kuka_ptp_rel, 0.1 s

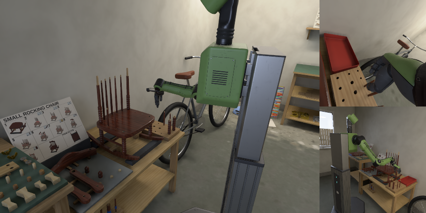R joints 13 37 79 -79 65, 488 -525 206, -2 -5 -100, 35 -94 4, 29, tips 15 25 124, 24 69 125, 6 69 125, -10 40 66. Torso joints 764. Base. Camera 17 917 838, 27 -88 -39, -95 -31 3

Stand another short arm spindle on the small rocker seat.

PTP_REL {A1 -0.18, A2 0.58, A3 -4.21, A4 3.52, A5 1.84}
GRIP(29.2)
